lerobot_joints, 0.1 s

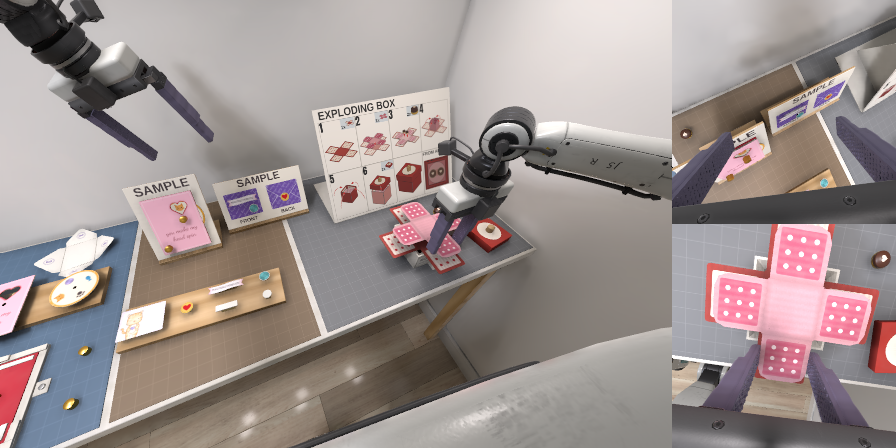R joints 79 73 -83 114 -95 87 35, 399 -350 90, 1 0 -100, 11 -99 0, 59. L joints 108 20 -109 41 -55 78 7, 673 165 263, 19 -33 -93, -22 -93 28, 128. Torso joints 358. Base. Head -16 48. Camera 146 -22 524, 64 -18 -74, -28 -96 0
{"right_j1.pos": 79.0, "right_j2.pos": 73.2, "right_j3.pos": -83.4, "right_j4.pos": 114.3, "right_j5.pos": -94.7, "right_j6.pos": 87.2, "right_j7.pos": 34.8, "right_grip.pos": 46, "left_j1.pos": 108.5, "left_j2.pos": 19.8, "left_j3.pos": -109.2, "left_j4.pos": 40.8, "left_j5.pos": -54.7, "left_j6.pos": 78.1, "left_j7.pos": 7.0, "left_grip.pos": 100, "t1.pos": 358.4, "forward.pos": 0.0, "left.pos": 0.0, "turn_left.pos": 0.0, "pan.pos": -16.0, "tilt.pos": 48.1}

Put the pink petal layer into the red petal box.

{"right_j1.pos": 78.9, "right_j2.pos": 72.9, "right_j3.pos": -83.4, "right_j4.pos": 114.1, "right_j5.pos": -94.6, "right_j6.pos": 87.2, "right_j7.pos": 34.8, "right_grip.pos": 43, "left_j1.pos": 108.5, "left_j2.pos": 19.8, "left_j3.pos": -109.2, "left_j4.pos": 40.8, "left_j5.pos": -54.7, "left_j6.pos": 78.1, "left_j7.pos": 7.0, "left_grip.pos": 100, "t1.pos": 358.4, "forward.pos": 0.0, "left.pos": 0.0, "turn_left.pos": 0.0, "pan.pos": -15.9, "tilt.pos": 48.1}
